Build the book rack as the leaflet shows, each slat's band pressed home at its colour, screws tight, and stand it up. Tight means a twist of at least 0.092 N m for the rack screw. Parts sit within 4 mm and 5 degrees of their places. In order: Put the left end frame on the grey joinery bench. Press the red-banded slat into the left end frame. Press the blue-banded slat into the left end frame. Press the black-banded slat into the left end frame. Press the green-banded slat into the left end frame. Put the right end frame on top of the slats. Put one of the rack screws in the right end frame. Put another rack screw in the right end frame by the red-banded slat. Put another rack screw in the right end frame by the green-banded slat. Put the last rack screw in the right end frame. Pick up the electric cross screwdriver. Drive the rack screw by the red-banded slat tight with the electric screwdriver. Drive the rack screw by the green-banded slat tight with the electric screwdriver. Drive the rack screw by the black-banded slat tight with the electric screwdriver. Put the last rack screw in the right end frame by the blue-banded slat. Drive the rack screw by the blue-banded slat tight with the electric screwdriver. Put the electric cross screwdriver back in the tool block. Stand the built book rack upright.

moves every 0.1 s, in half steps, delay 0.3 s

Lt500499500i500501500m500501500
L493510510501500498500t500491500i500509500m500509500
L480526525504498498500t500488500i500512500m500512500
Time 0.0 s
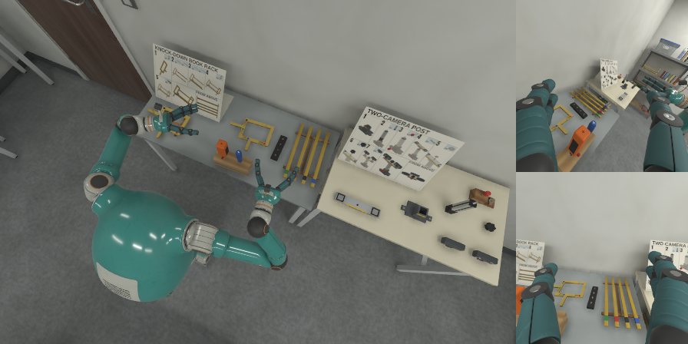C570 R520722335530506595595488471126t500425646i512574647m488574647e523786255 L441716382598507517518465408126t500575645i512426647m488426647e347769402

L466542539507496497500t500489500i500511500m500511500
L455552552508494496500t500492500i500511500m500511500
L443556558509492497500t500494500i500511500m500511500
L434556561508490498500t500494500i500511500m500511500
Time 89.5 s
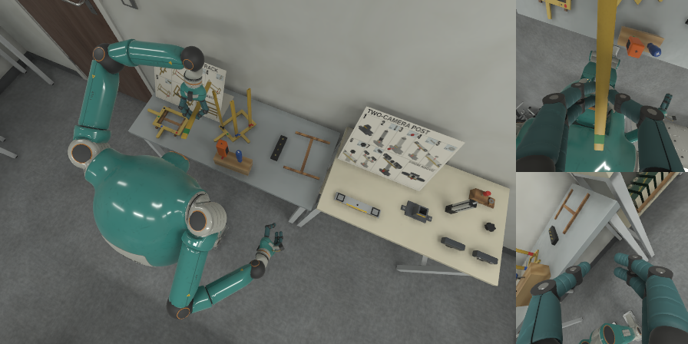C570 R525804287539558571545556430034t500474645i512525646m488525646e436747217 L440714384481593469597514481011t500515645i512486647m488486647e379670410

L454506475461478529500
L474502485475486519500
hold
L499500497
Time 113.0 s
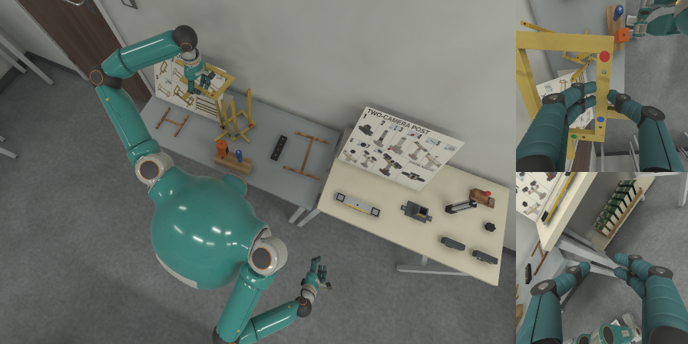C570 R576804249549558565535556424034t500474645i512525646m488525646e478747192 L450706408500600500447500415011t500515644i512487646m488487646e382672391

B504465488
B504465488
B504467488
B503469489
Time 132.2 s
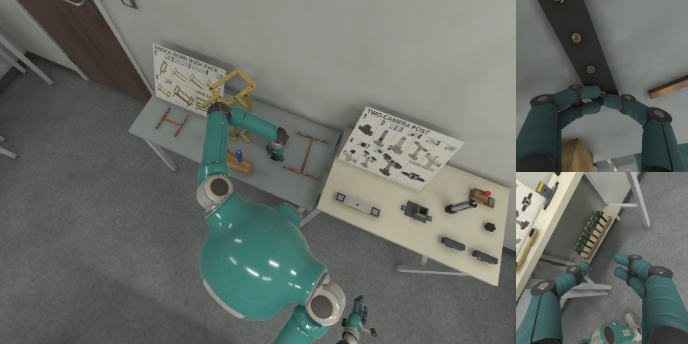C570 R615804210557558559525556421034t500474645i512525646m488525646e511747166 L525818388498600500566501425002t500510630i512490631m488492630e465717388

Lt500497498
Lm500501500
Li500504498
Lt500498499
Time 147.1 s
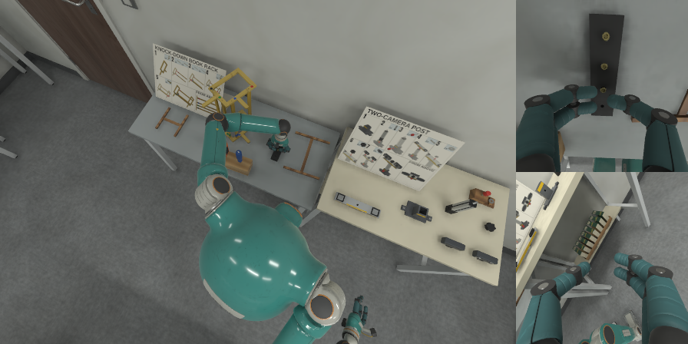C570 R615804210557558559525556421034t500474645i512525646m488525646e511747166 L529814395498600499592501460012t500515630i512486631m488486630e461732385

L501506498
L499510497498500499500e503498499
L499510497
L500506500
L499508497
L500506500
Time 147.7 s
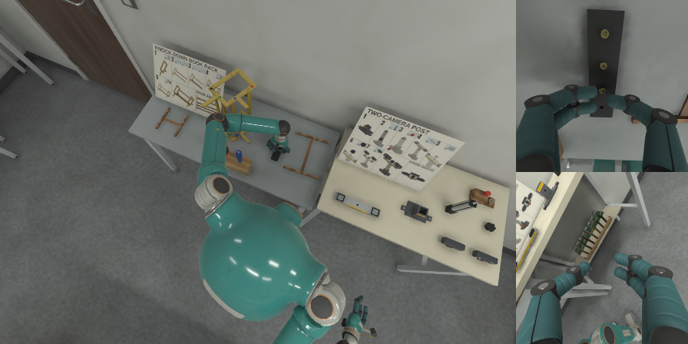C570 R615804210557558559525556421034t500474645i512525646m488525646e511747166 L529815395499600498592501460012t500515630i512486631m488486630e461732385

L500506500
L500506500
hold
L500504500
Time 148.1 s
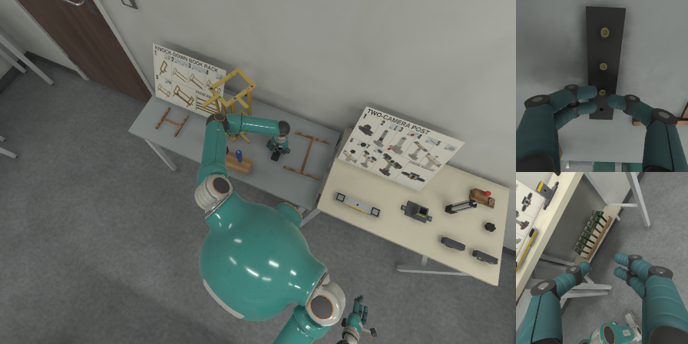C570 R615804210557558559525556421034t500474645i512525646m488525646e511747166 L529817395499600498592501460012t500515630i512486631m488486630e461732385

L501506498
L501506498
L500504500
L500504500
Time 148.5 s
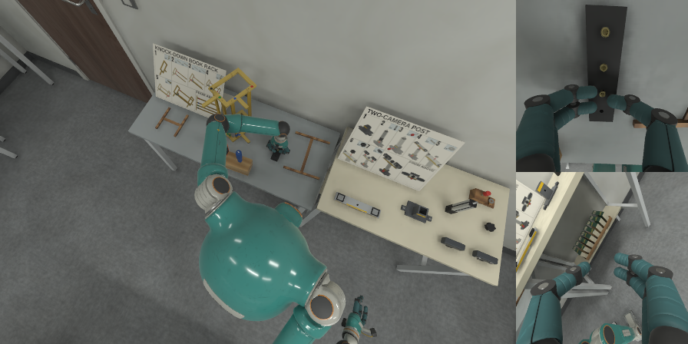C570 R615804210557558559525556421034t500474645i512525646m488525646e511747166 L529818394499600498592501460012t500515630i512486631m488486630e461733385

L500506500
L500506500
L500500500
hold
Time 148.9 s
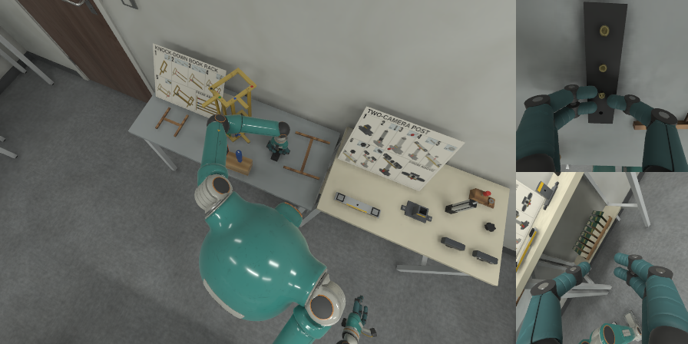C570 R615804210557558559525556421034t500474645i512525646m488525646e511747166 L530819394499600498592500460012t500515629i512486630m488486630e462734384

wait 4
L497496501
L496492502
hold
hold
hold
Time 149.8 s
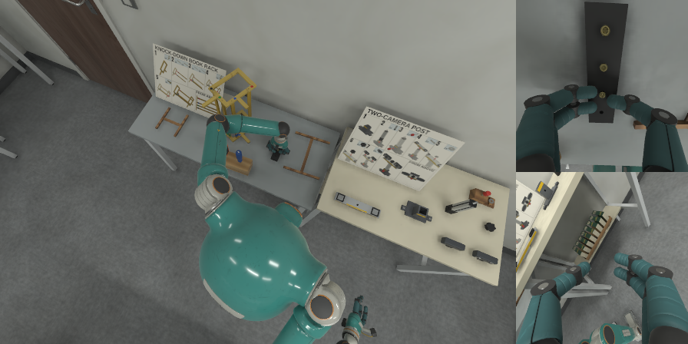C570 R615804210557558559525556421034t500474645i512525646m488525646e511747166 L529818394499600499592501460012t500515630i512486630m488486630e461733384

L501498498
hold
L501500498
hold
hold
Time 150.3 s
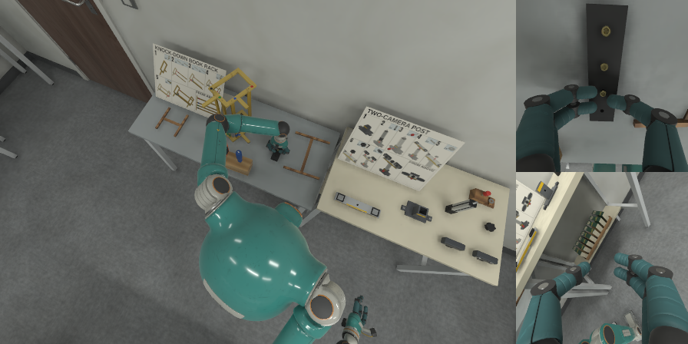C570 R615804210557558559525556421034t500474645i512525646m488525646e511747166 L529818394499600498592501460012t500515630i512486630m488486630e461733384

hold
Lt500495500i500505500m500505500
hold
Lt500495500i500505500m500505500
Lt500496500i500505500m500505500
Lt500496500i500505500m500505500
Lt500500499i500501499m500499500
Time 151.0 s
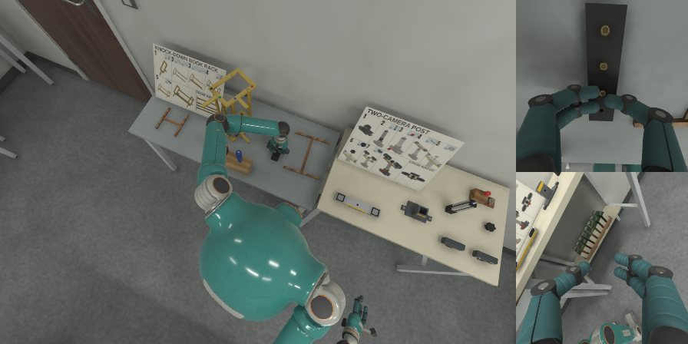C570 R615804210557558559525556421034t500474645i512525646m488525646e511747166 L529818394499600498592501460004t500511630i512490631m488490630e461733384

Lt500498497i500502498m500500499
Lt500498497i500503498m500500499
Lt500497498m500502499
hold
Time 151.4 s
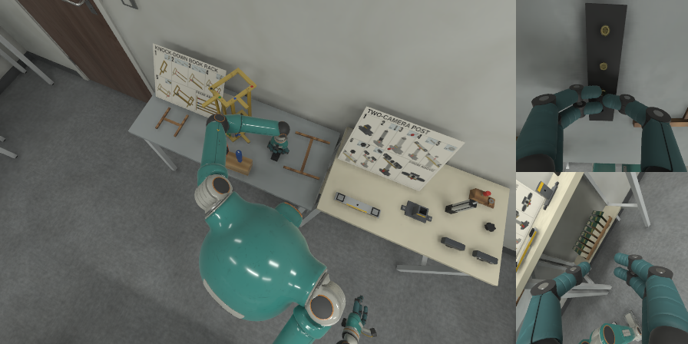C570 R615804210557558559525556421034t500474645i512525646m488525646e511747166 L529818394499600498592501460001t500510630i512491631m488493630e461733384

hold
hold
hold
hold
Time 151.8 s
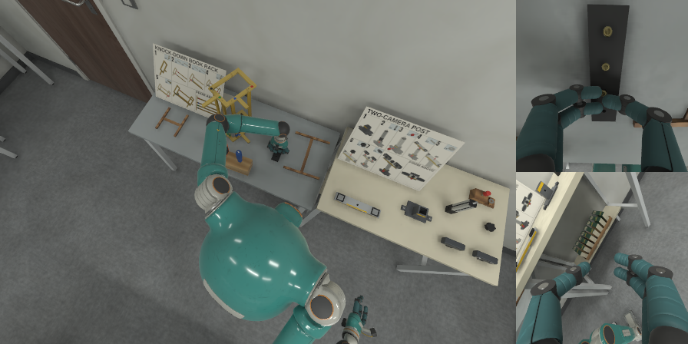C570 R615804210557558559525556421034t500474645i512525646m488525646e511747166 L529818394499600498592501460000t500509629i512491631m488494629e461733384

L500498500t500498499
L500496500
L502494501
Li500503498
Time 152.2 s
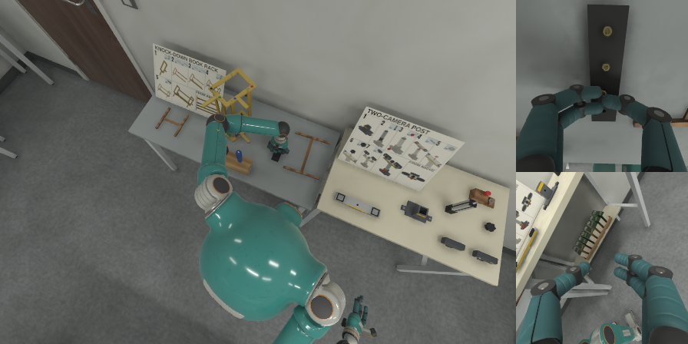C570 R615804210557558559525556421034t500474645i512525646m488525646e511747166 L529818394499600498592501460000t500509629i512491631m488494629e461733384

L500498500
Lt500498499i500503499
hold
Lm500501500
